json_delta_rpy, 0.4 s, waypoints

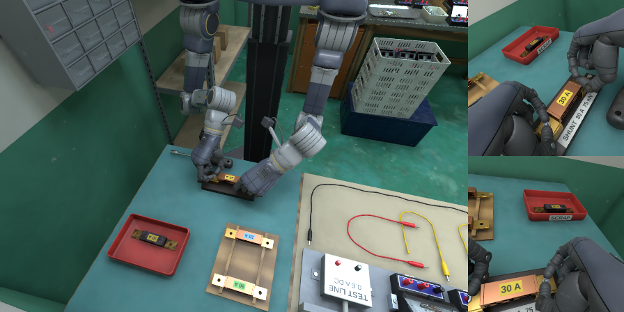R 462 -61 36, 21 31 -93, 82 -57 -1, 0, tips 17 35 106, 19 56 108, 7 45 62, -10 43 56, -22 42 51. L 461 37 36, -21 -31 -93, -82 57 0, 0, tips 18 -36 106, 20 -56 108, 6 -45 63, -10 -42 57, -22 -41 51. Base. Camera 847 106 633, -62 -17 -77, -25 97 0

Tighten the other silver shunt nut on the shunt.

{"right": {"position": {"x": -1.6, "y": 1.6, "z": -0.5}, "rotation": {"roll": -0.1, "pitch": 0.2, "yaw": 36.6}, "grip": 0.04, "thumb": {"thumb_x": 0.0, "thumb_y": -3.1, "thumb_z": 0.1}, "index": {"index_x": 0.0, "index_y": 3.1, "index_z": -0.2}, "middle": {"middle_x": 0.0, "middle_y": 0.0, "middle_z": -0.1}, "ring": {"ring_x": 0.0, "ring_y": -1.0, "ring_z": 0.0}, "little": {"little_x": 0.7, "little_y": -0.9, "little_z": 0.6}}, "left": {"position": {"x": -0.5, "y": 0.0, "z": -0.1}, "rotation": {"roll": 0.3, "pitch": 0.2, "yaw": 36.7}, "grip": 0.03, "thumb": {"thumb_x": -0.1, "thumb_y": 2.8, "thumb_z": -0.1}, "index": {"index_x": -0.4, "index_y": -2.4, "index_z": 0.3}, "middle": {"middle_x": 0.0, "middle_y": 0.0, "middle_z": -0.1}, "ring": {"ring_x": -0.1, "ring_y": -0.2, "ring_z": -0.2}, "little": {"little_x": 0.9, "little_y": 0.8, "little_z": 0.6}}, "base": {"forward": -0.3, "left": 0.0, "turn_left": 0.0}}
